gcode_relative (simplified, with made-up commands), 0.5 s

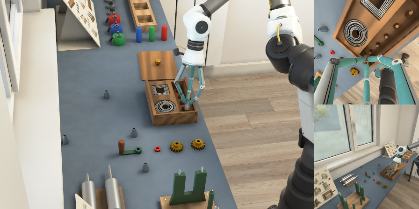R 233 -452 86, 25 23 -94, -94 27 -19, 9, tips 0 -10 199, 8 5 198, -11 6 198. Base. Camera 1166 669 1287, -44 -62 -64, -83 56 3

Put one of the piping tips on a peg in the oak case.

G91 G1 X2.0 Y-0.3 Z-1.2 A0.0 B0.0 C0.0 S0.0
M100 (index) 1.5 2.1 0.7
M100 (middle) -1.1 -1.2 0.0
